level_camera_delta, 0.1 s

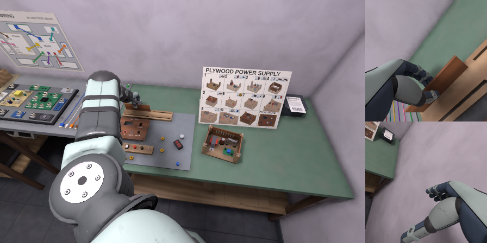R 521 215 -184, 0 100 0, 69 0 73, 81, tips 13 -10 103, 18 89 104, 3 90 105, -11 90 102. L -255 701 662, 0 100 0, -12 0 -99, 15, tips 13 -26 105, 20 -54 106, 6 -54 105, -8 -34 55. Base. Head 43 52. Camera 765, 0 79 61, 100 0 0

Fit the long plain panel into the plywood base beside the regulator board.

R500500500500500500500 L501499499500500500501t500500500i500500500r500500500 B500500500
